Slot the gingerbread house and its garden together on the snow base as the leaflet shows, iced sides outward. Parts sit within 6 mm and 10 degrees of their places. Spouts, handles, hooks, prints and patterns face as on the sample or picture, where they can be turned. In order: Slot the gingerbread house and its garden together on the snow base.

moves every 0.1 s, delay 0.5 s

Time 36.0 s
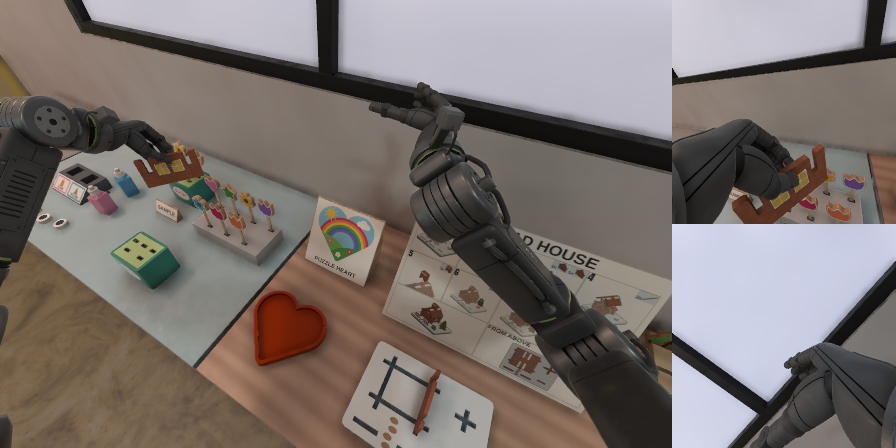C547 R525545355438489578578501562081t513490603i518589604m503590605r489590602l476588586e586599281 L414584375547587516518509402003t513469604i518452605m504455605r489458602l477457592e392581278

L500499498500501500500
L504498497500502500500e498495500
L509497494499504500500e496492499
L514498490499507500500e495492498
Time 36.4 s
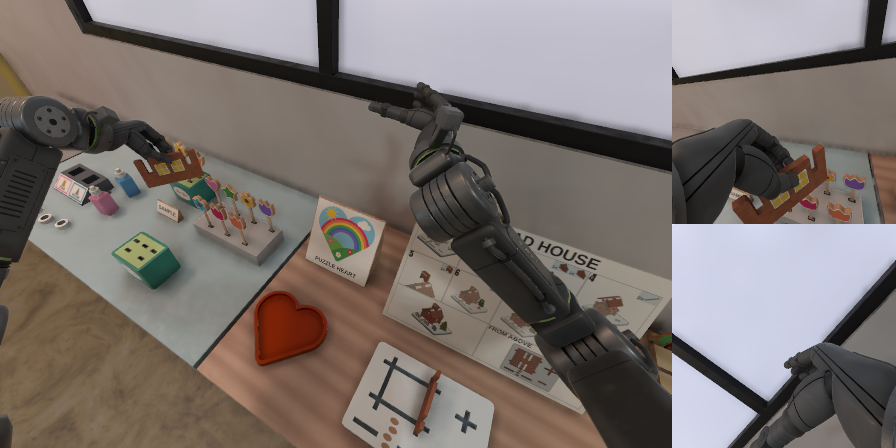C547 R525546355438488578578501562081t513490603i518589604m503590605r489590602l476588586e584599281 L414584375547587516518509402003t513469604i518452605m504455605r489458602l477457592e390581278

L519502485498512500500e495494497
L524506482497516500500e496495497
L527509480496518500500e498497499
L530512479496519500500e499497500
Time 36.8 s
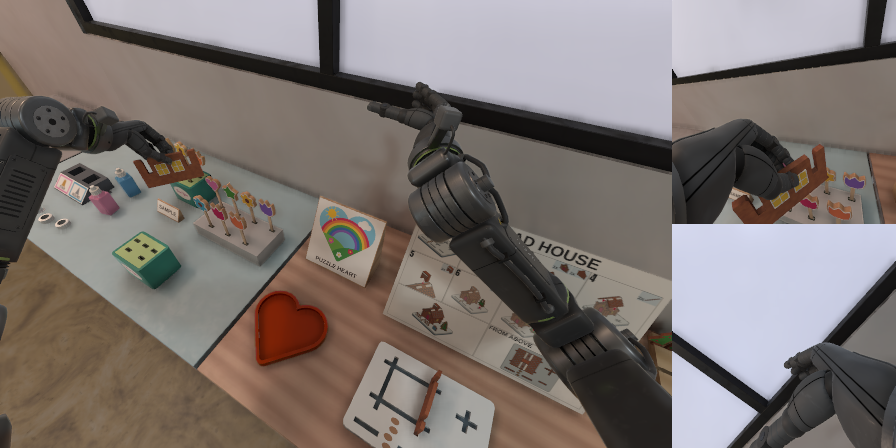C547 R525546355438489578578501562081t513490603i518589604m503590605r489590602l476588586e585599282 L415584375547587515516508402003t513469604i518452605m504455605r489458602l477457592e390581278

L531513479496520500500e500499500
L531513478497520500500e501499502
L531514478497520500500e500498502
L531514478497521500500e502499504
